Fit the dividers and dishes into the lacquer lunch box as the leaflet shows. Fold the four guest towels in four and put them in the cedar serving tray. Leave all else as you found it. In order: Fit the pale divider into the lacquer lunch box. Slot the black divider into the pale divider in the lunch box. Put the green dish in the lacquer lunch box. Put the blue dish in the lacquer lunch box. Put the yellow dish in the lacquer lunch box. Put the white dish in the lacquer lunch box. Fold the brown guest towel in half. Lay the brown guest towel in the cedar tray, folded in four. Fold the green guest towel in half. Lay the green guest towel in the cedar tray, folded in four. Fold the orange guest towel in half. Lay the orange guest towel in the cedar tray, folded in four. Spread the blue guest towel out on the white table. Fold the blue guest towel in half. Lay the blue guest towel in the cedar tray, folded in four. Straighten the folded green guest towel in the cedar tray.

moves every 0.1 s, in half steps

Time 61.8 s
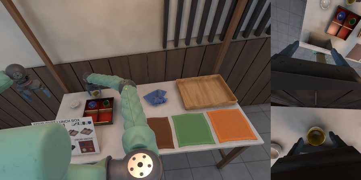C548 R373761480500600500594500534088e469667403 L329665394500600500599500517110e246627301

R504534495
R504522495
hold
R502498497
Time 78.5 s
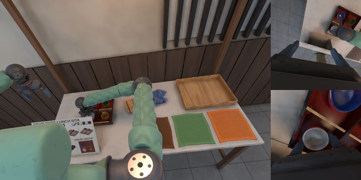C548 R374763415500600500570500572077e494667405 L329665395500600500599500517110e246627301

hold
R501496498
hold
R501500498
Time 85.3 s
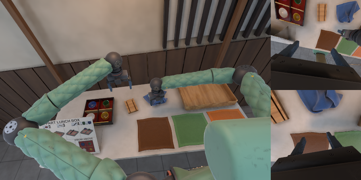C548 R518735422500600500597500526072e636653400 L462665402500600500600500508110e368627315

B492443494
B493448495
B494455496
B495460496
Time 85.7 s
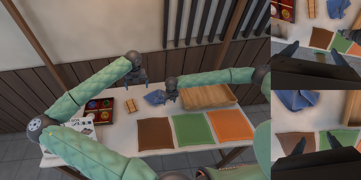C548 R542735421500600500597500525072e661653398 L486665402500600500600500507110e391627316

B495468497
B496474497
B498482498
B499489499
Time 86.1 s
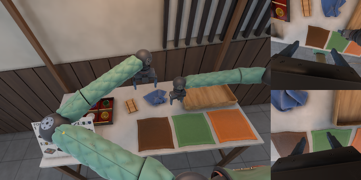C548 R553735421500600500597500524072e674653396 L497665402500600500600500506110e404627317

hold
hold
hold
hold
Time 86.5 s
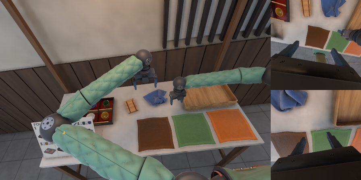C548 R553735421500600500597500524072e675653396 L496666402500600500600500506110e405627317

hold
hold
hold
hold
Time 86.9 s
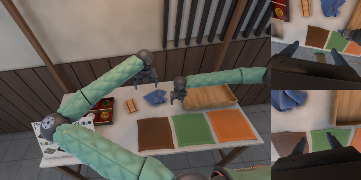C548 R554735421500600500597500524072e675653396 L497665402500600500600500506110e405627318

hold
R499498492500508500500 L501506493500506500500
R495498483500516500497 L499516489500514500494
R491500475500526500500 L498528483500524500500
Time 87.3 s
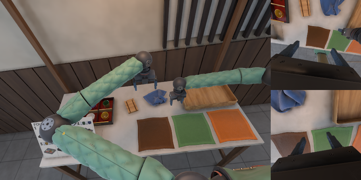C548 R552735419500600500599500517070e675653396 L496668401500600500600500500104e404628317

R488500470500532500500 L496536479500530500491
R485500468500536500500 L495540478500532500500
R485500468500536500500 L493542479500532500496
R486502469500534500500 L493540479500532500500
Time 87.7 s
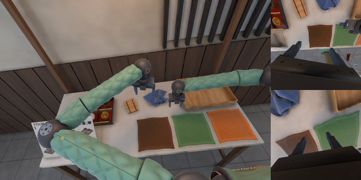C548 R549736413500600500600500490069e673656396 L495677397500600499597500476095e402631313

R485502468500536500497 L496542479500532500496
R485500468502536501500 L496540479502532501500
R485500468502536501500 L495540478502532501496
R488500467500534500500 L495540478500532500500e496510489
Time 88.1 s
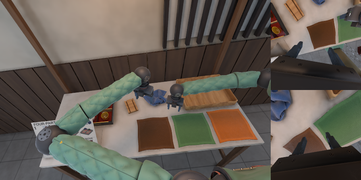C548 R545737406500600500593500464066e670658396 L493687393500600500589500454087e400635308

R488500467500534500500 L495540478500532500496
R486500469500536500500 L495540481500532500500
R484500469500536500497 L493540479500530500496
R485502468500536500500 L495540478500530500500
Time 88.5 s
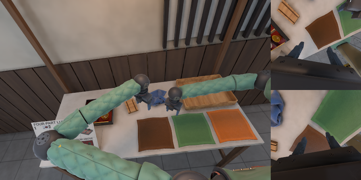C548 R542737400500600500581500441066e667662396 L491696389500600500575500434079e399637304

R486502466500536500495 L495542478500532500496
R488502467500534500500 L495540481500532500500
R486502469500536500500 L493542479500532500495
R486500469500536500500 L495540478500532500500
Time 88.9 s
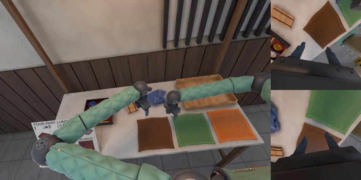C548 R538738393500600500562500422061e664666396 L489706385500600500558500418070e397640300

R485500468500536500500 L495542478500532500497
R485500468500534500500 L495540478500532500500e497508490
R485500468500536500497 L495540478500532500495e497508490
R486502469502536501500 L493540479503532500500e497508488
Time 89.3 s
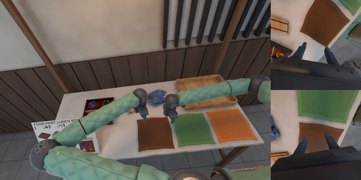C548 R535739387501600500540500408061e660669395 L488715381500600500537500407062e396641296

R488506470502534501500 L493542479502532501496e497512490
R488506473500536500496 L495542481500532500500e498510493
R489510476500534500500 L497542485500530500500
R489516479500530500500 L497550485500526500500
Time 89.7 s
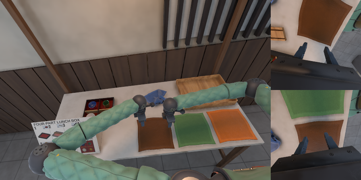C548 R532741382500600500515500401057e657674394 L486725377500600500514500401058e396643293

R490522480500524500500 L497558485500520500500
R491536483 L499574489500512500500
R491546485 L499586494500504500497
R493556489 L501592496
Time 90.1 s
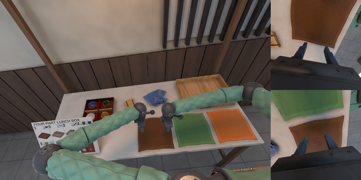C548 R529750379501600500507500400057e654680392 L485742376501600499507499400057e396648294

R494562495 L501592498e512528530
R496564499 L502594497
R497560498 L504588498
R498544499 L502568497502500501500
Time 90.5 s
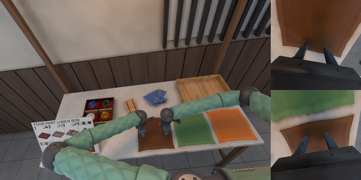C548 R528763379501600500507500400057e652687389 L485762376500600499507499400055e399654299

R500528497 L502542497
R501514496 L501520498
L501504498
R501496498
hold
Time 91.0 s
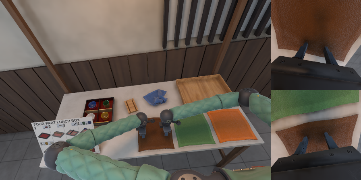C548 R528767378500600500507500400057e652689389 L485767376500600500507500400055e400657300

hold
hold
L504496498
L505494497
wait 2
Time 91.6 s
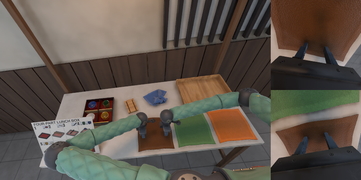C548 R528766378500600500507500400057e652689389 L486766375500600500507500400055e400657300

L501496498
hold
R503500500500502500500 L501500498
R503508500499502502500 L502508501
R502510501 L502512501
L502506501
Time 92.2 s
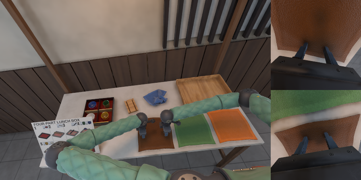C548 R528768379500600499507499400057e652690388 L486768376500600500507500400055e400658301

hold
L501496498
hold
hold
R502502497 L501500498
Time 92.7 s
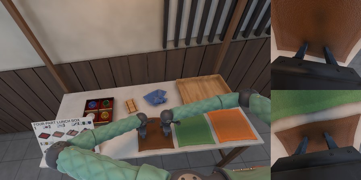C548 R528768379500600500507500400057e652690388 L485768376500600500507500400055e400658301

L501502498
R501504498 L501504498
hold
L501502498
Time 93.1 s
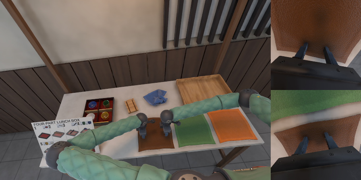C548 R528769379500600500507500400057e652690388 L485769376500600500507500400055e400658301

hold
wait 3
R503502500500500500490 L501502498500500500490
R503502500500500500490 L501502498500500500490
R501502498500500500490 L502502497500500500490
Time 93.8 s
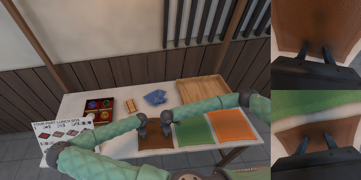C548 R528769379500600500507500400053e652690388 L485769376500600500507500400045e400658301

L502502497500500500504
R502502497500500500503
hold
R502504497500500500490 L502502497500500500492
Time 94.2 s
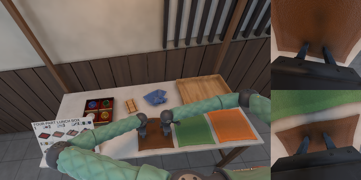C548 R528769379500600500507500400050e652690388 L485769376500600500507500400049e400658301

R502502497500502500490 L502502497500500500490
R502502497500502500490
R503504500500500500490
R503502500500500500504
